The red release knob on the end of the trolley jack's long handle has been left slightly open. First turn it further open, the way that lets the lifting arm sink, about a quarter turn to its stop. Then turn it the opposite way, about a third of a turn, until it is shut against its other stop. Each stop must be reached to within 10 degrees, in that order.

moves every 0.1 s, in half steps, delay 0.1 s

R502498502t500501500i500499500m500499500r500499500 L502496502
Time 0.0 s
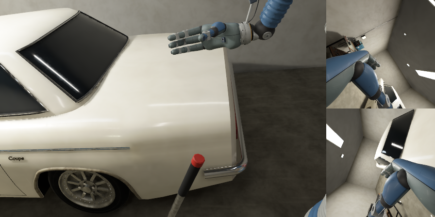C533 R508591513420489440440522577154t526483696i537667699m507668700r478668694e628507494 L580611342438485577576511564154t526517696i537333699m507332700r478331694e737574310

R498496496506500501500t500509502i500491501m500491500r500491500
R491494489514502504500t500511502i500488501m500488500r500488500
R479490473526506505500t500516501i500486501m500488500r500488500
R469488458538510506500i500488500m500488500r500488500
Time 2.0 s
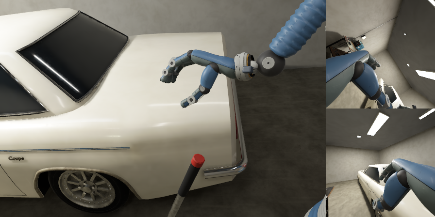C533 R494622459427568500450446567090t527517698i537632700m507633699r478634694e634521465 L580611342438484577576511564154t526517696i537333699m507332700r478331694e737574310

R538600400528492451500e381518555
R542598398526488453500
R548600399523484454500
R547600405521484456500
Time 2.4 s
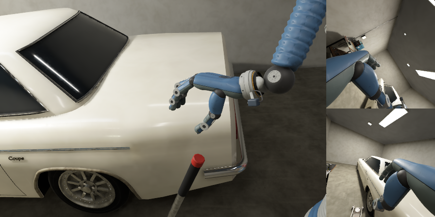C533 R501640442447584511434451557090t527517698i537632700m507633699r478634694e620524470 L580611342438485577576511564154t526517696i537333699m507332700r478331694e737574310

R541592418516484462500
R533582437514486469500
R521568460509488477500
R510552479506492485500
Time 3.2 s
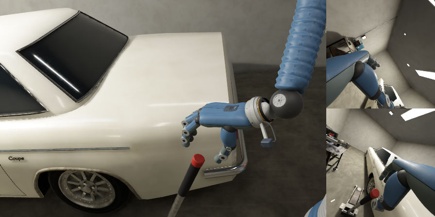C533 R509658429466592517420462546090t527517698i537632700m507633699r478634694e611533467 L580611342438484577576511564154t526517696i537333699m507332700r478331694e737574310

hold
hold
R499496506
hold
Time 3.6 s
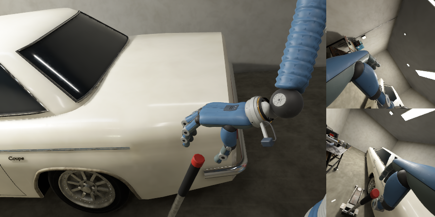C533 R509658429466592517420462546090t527517698i537632700m507633699r478634694e611533467 L580611342438484577576511564154t526517696i537333699m507332700r478331694e737574310

hold
R501496506
hold
hold
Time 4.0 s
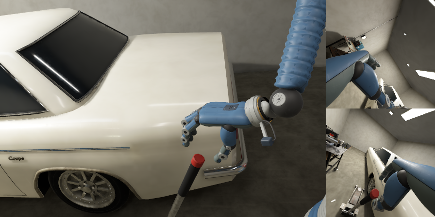C533 R509658429466592517420462546090t527517698i537632700m507633699r478634694e611533467 L580611342438484577576511564154t526517696i537333699m507332700r478331694e737574310

hold
R499510506t500507500i500494500m500495501r500494500
R495524509t500513500i500488500m500488501r500488500
R490542513i500488500m500488500r500488500
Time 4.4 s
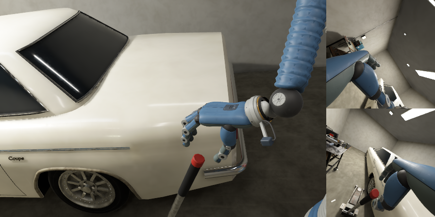C533 R509659430466592517420462546078t527523698i537627700m507627700r478628694e610534467 L580611342438484577576511564154t526517696i537333699m507332700r478331694e737574310

R482554516t500510500i500488500m500487500r500488500e473550473
R480556516t500508500i500494500m500494500r500495500e473552473
R482548514t500502500i500495500m500495500r500495500e475550475
R487538509t500502500r500497500e476544481
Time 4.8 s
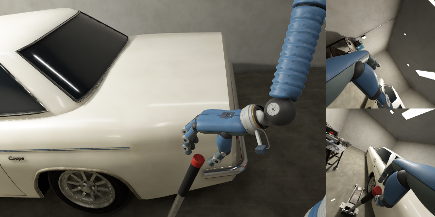C533 R506668432466593517420462546056t527534698i537616700m507616700r478617694e607539464 L580611342438485577576511564154t526517696i537333699m507332700r478331694e737574310

R491526509500500502500e479538486
Rt500507499i500495499m500497499
R497506506t500502500i500498500m500499500
Ri500501500
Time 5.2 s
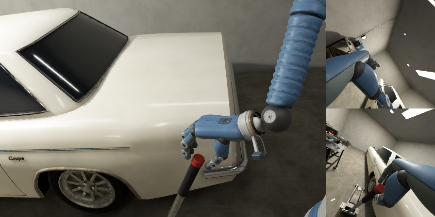C533 R504672432465592517420461546049t527537698i537611699m507613699r478615694e606542463 L580611342438484577576511564154t526517696i537333699m507332700r478331694e737574310

Rt500502500i500497500m500497500r500496500
Rt500511500i500488500m500488500r500488500
Rt500512500i500488500m500488500r500488500
Rt500501500i500489500m500488500r500488500
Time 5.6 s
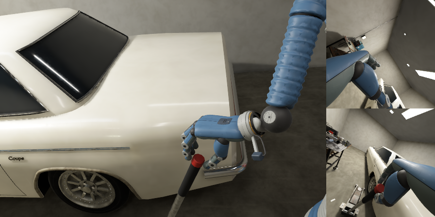C533 R504672432465592517420462546037t527541699i537605700m507603700r478605694e606542463 L580611342438484577576511564154t526517696i537333699m507332700r478331694e737574310

Rt500507498i500498498m500502499r500498500
R500498504t502520494i500491496m500501498
Rt503533490i500486494m500498497r500502500
Rt503531491i499484495
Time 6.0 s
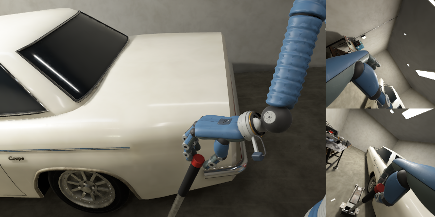C533 R505673432465592517420462546034t527544697i537605699m507602698r478602694e606542463 L580611342438484577576511564154t526517696i537333699m507332700r478331694e737574310

Rt503531491i499481495m500494498r500498500
Ri499480495
hold
hold
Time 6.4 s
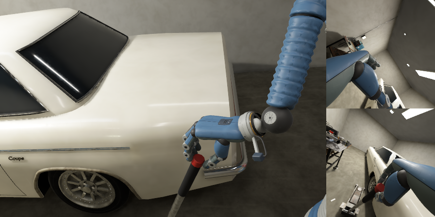C533 R505672432465592517420461546033t526544697i537605700m507601698r478600694e606542463 L580611342438484577576511564154t526517696i537333699m507332700r478331694e737574310

hold
R497494506504488498500
R497494506511474495500
R499494506517454492500
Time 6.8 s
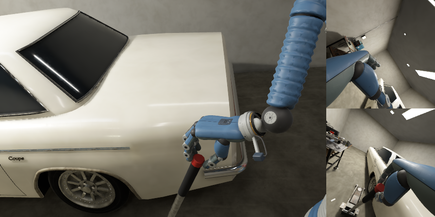C533 R505672432465592517418461541033t527544697i537605700m507601698r478600694e606541463 L580611342438484577576511564154t526517696i537333699m507332700r478331694e737574310

R497494506523440489500
R497494506526428487500
R498494504530420485500
R500494504530418485500
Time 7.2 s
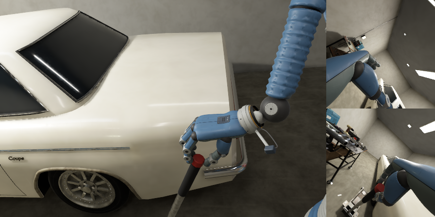C533 R504672432465592517407464504033t527544697i537605700m507600698r478600694e607535469 L580611342438484577576511564154t526517696i537333699m507332700r478331694e737574310

R499494506530416483500
R499494506530418483500
R501494506530416483500
R501494506530416485500
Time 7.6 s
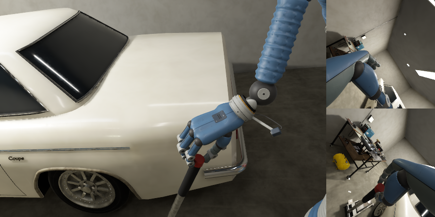C533 R504672432465592517413475456033t527544697i537605700m507600698r478600694e603528482 L580611342438484577576511564154t526517696i537333699m507332700r478331694e737574310

R501496506530416485500
R501496506530420485500
R501496506528426485500
R501496506524436487500
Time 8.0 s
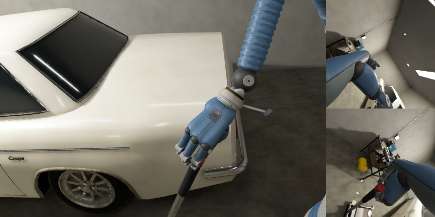C533 R504672432465592517441492420032t527544697i537605700m507601698r478600694e596527497 L580611342438485577576511564154t526517696i537333699m507332700r478331694e737574310

R501496506519444488500
R501496506515456492500
R504496504513466493500
Rt499529491i500478493
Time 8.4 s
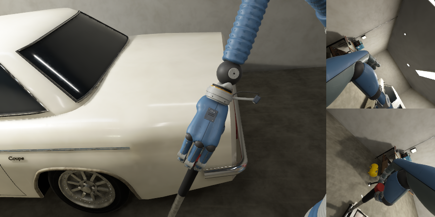C533 R504672432465592517464503407032t531546697i536607700m507600698r478600694e591528505 L580611342438485577576511564154t526517696i537333699m507332700r478331694e737574310

R506498503504490496500
R506498503t496528491
hold
hold
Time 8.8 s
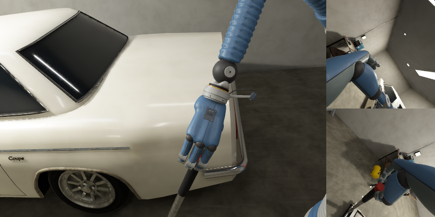C533 R504672433465592516468505406031t531546697i536607700m507600698r478600694e590528507 L580611342438485577576511564154t526517696i537333699m507332700r478331694e737574310

R506498503498510502500
R506498503491526505500t495527492i500476493
R506498501483548508500e521500442
R504498500477564511500
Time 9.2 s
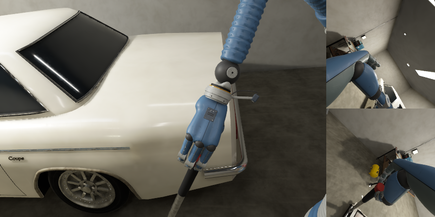C533 R504672433465592516457500410032t527546697i537607700m507601698r478600694e592527504 L580611342438485577576511564154t526517696i537333699m507332700r478331694e737574310

R502496500472578513500
R500496502470586517500
R500496504468590516500t506528491i499479493e558520362
R500494504468592518500e561530356
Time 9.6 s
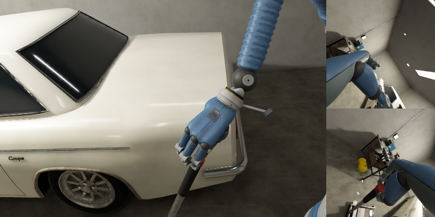C533 R505672432466593515420480444032t522546697i538605700m507602698r478600694e599527491 L580611342438484577576511564154t526517696i537333699m507332700r478331694e737574310

R498494504468594518500
R498494504468594518500
R498494504468594518500t507529492
R500494504470594519500
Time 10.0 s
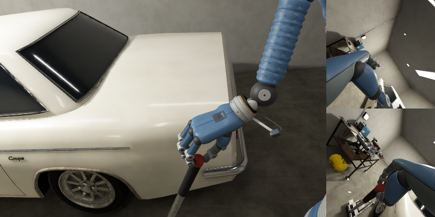C533 R504672432466593515406468488032t522545697i538604699m507601698r478600694e607532472 L580611342438484577576511564154t526517696i537333699m507332700r478331694e737574310

R499494506470594519500
R497494506468594518500
R499494506468592518500t508530491
R499494506468592518500
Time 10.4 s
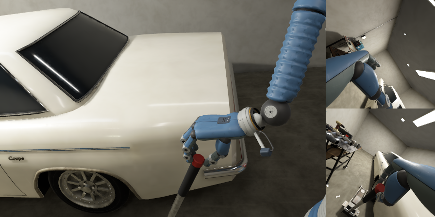C533 R504672432466592516417462541032t523544697i538604699m507601698r478600694e608541462 L580611342438484577576511564154t526517696i537333699m507332700r478331694e737574310

R499494506468588516500
R499494506470584515500
R499494506472572513500t509530491
R499494506479562512500
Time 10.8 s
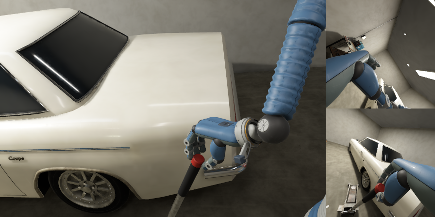C533 R505672432466593517449467580032t523545697i538604699m507601698r478600694e602551458 L580611342438485577576511564154t526517696i537333699m507332700r478331694e737574310

R499494508483550510500
R499494508487538509500
R499494508491524505500t511530492i498480494
hold
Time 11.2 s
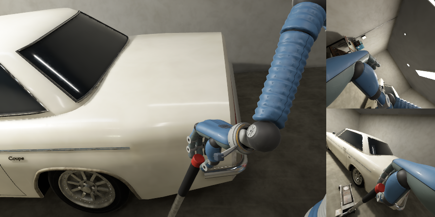C533 R504672432466592517471473592031t520545697i538604699m507601698r478600694e599557458 L580611342438484577576511564154t526517696i537333699m507332700r478331694e737574310

Rt515530492
hold
hold
R501494508t513523494i498485496m500496499
R501492508t504508499i499495499m500499500
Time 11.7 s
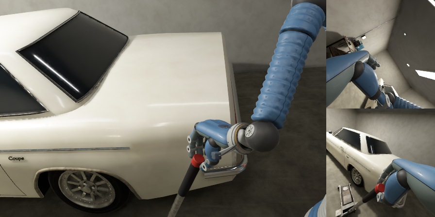C533 R504672432465592516471473592032t520545697i538604700m507601698r478600694e599557458 L580611342438484577576511564154t526517696i537333699m507332700r478331694e737574310

Rt500499500i500501500m500501500r500501500
R501490506t500498500i500502500m500502500r500503500
R501490506t500498500i500504500m500504500r500504500
R504486502t501498500i500505500m500505500r500505500
R508476501t504490500i500512500m500513501r500514500
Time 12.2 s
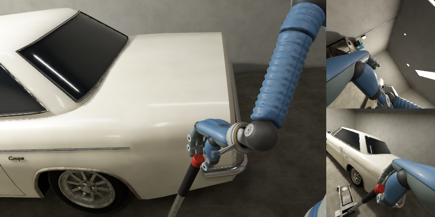C533 R504672432466592517472473592040t519540698i538607700m507604698r478604694e599557458 L580611342438484577576511564154t526517696i537333699m507332700r478331694e737574310

R514462498498500502500t507480500i499519500m500520501r500515500
R527442497493498505500t507476500i499522500m500521501r500520500e526464501
R539426496487494511500t503485500m500517501r500517500
R552414502478490516500t501495500r500514500
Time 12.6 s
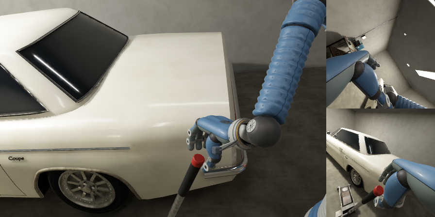C533 R507666431464592515473474593083t526518698i537629700m507626699r478623694e603549459 L580611342438484577576511564154t526517696i537333699m507332700r478331694e737574310

R562408507472486519500
R565412511472486519500
R563422513474488517500
R553438512478492514500
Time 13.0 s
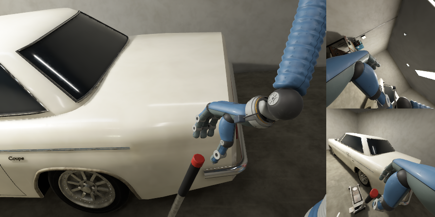C533 R515652431453588498467485593090t526517698i537633700m507633700r478634694e616529467 L580611342438484577577511563154t526517696i537333699m507332700r478331694e737574310

R541454511483494510500
R525472507
hold
R504494504500500500500
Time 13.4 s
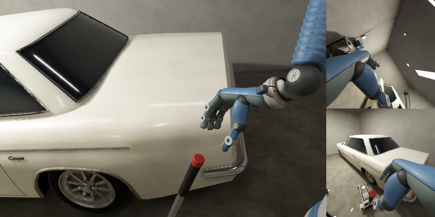C533 R522645431448584487464492593090t526517698i537633700m507633700r478634694e623521471 L580611342438484577576511564154t526517696i537333699m507332700r478331694e737574310

hold
hold
hold
hold
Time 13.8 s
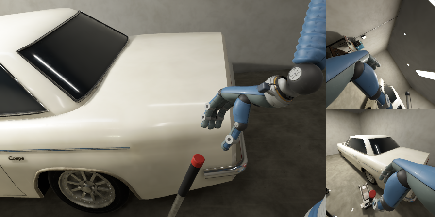C533 R521645431448584488464491593090t526517698i537633700m507633700r478634694e623521471 L580611342438484577576511564154t526517696i537333699m507332700r478331694e737574310

hold
hold
hold
hold
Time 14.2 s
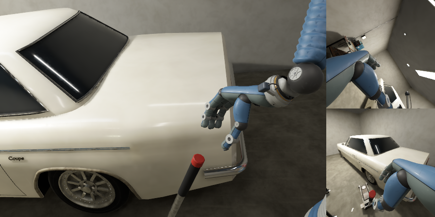C533 R521645431448584488464491593090t526517698i537633700m507633700r478634694e623521471 L580611342438484577576511564154t526517696i537333699m507332700r478331694e737574310

hold
hold
hold
hold
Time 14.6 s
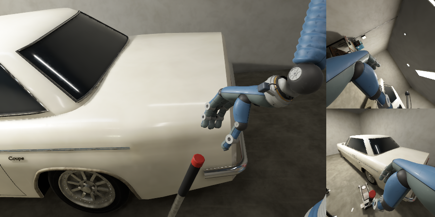C533 R521645431448584488464491593090t526517698i537633700m507633700r478634694e623521471 L580611342438484577576511564154t526517696i537333699m507332700r478331694e737574310

done
